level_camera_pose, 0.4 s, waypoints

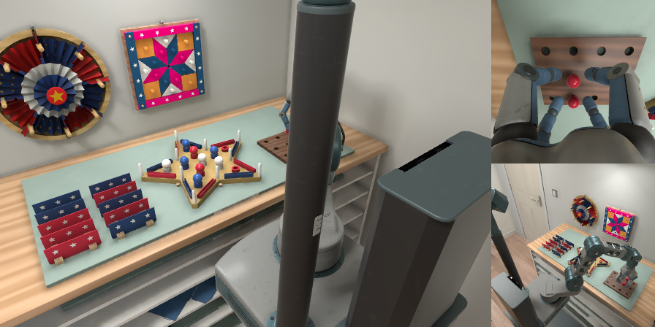R 188 554 1080, 0 100 0, -98 0 18, 59, tips 0 -39 158, 39 0 158, 0 39 158, -38 0 157. Base. Camera 630, -1 55 84, 100 1 0
R547639520500600500402500518059t500500500i500500500m500500500r500500500 B500500500

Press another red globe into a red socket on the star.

R547642520500600500402500519035t500512500i488500500m500488500r511500500
